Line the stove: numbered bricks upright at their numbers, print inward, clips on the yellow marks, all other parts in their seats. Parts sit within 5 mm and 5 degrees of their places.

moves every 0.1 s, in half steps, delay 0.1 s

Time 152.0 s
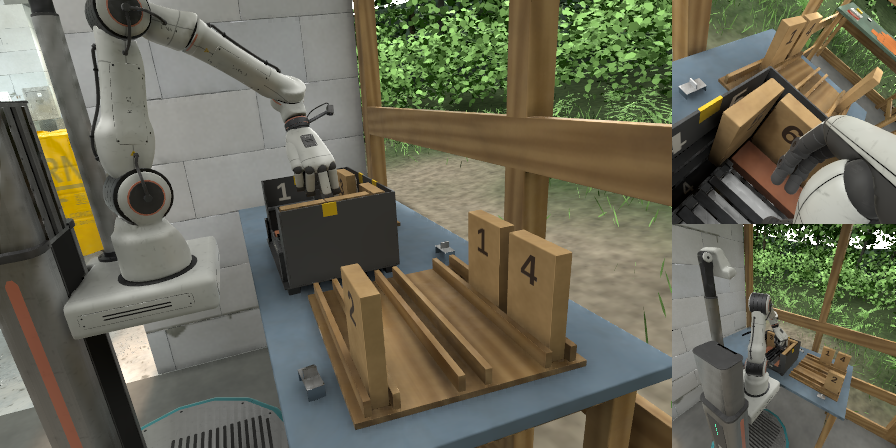C519 R486566515494598517545518413042t522535676i534598678m509598678r486558590l469556582e396456471

R575416435492468497500r500500503
R582436418493466495500l501500501
R584450408493466493500
R585462402491466491500r500499501
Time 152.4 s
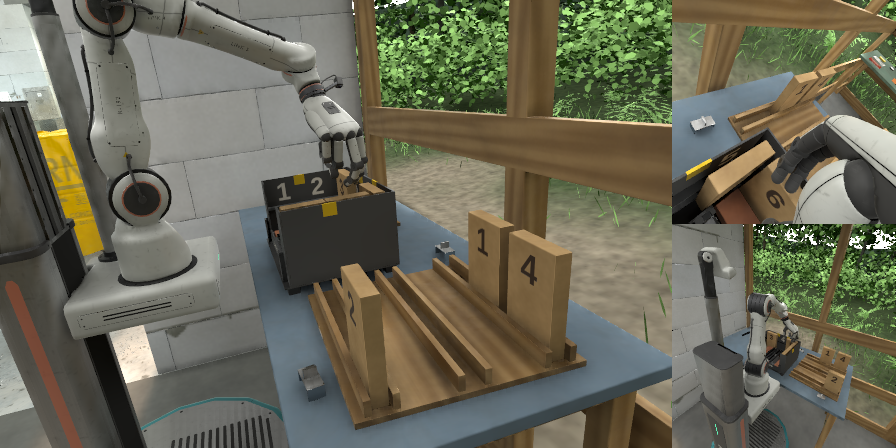C519 R503552498492599511566513426043t522534676i534598678m509599678r486558593l470556584e393455467

R583472400491466491500l500500501
R582482396491464491500
R580486393492464489500
R578490393494464487500
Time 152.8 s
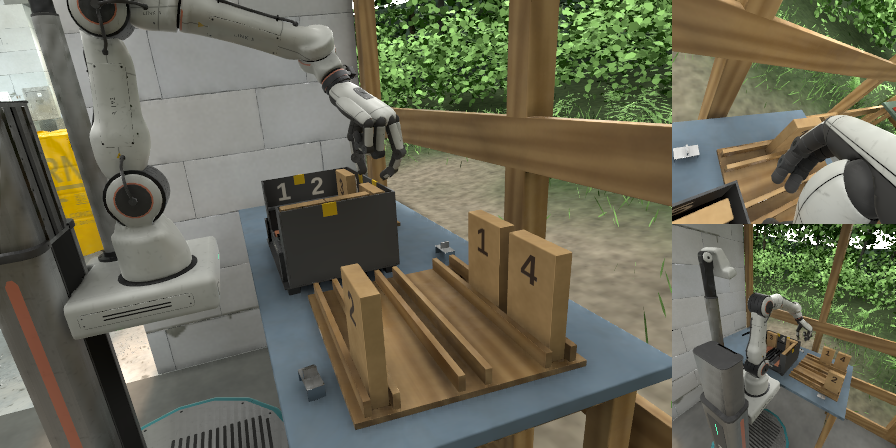C519 R521547476495600504584507447043t522534676i534598678m509599678r486557594l469556585e395455466

R578492393494464487500
R578496395494466487500
R574498396496468487500
R566500403498470488500
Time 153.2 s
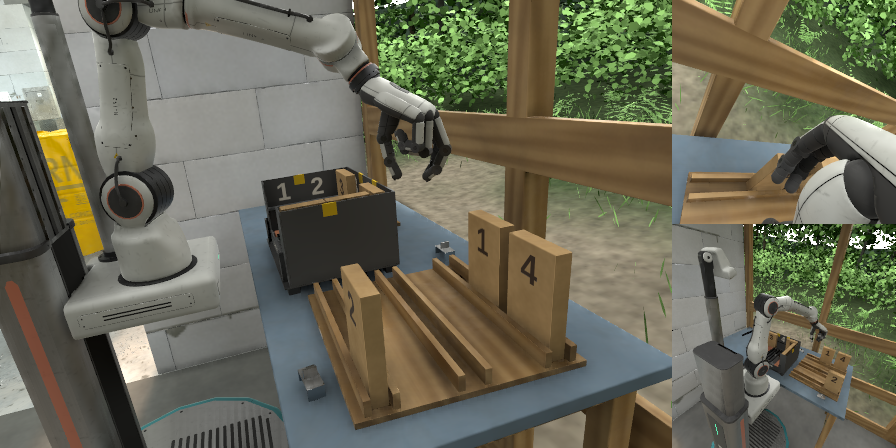C519 R538546453500600501596500471043t522534676i534598678m509599678r486557594l469556585e404456464

R561502409498474488500
R559504410496476487500
R559506412498476489500
R561512409500474490500
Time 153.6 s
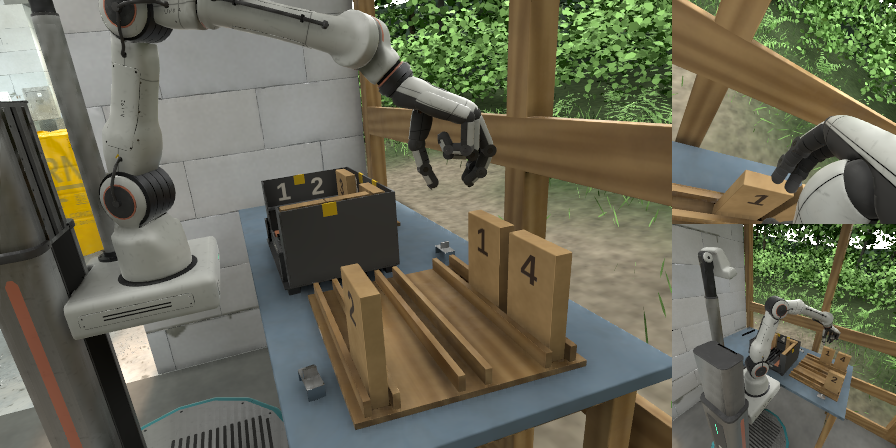C519 R551547434506600500599494491043t522534676i534598678m509599678r486557594l469556585e416460457

R565518401500472490500
R564526395500474490500
R564532391500474488500
R556536404502476490500
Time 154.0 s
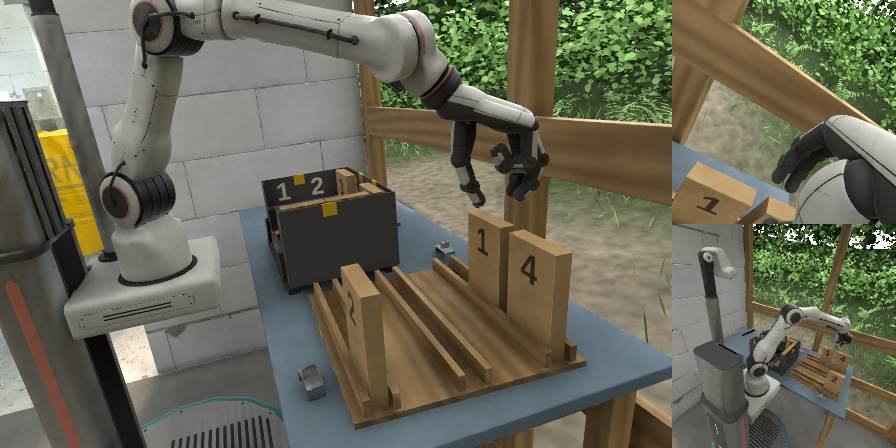C519 R565552412512599502598488513043t522534676i534598678m509599678r486557594l469556585e434471444

R541532424501482492500
R522522455501492494500
R507508483
R500500500499500496500
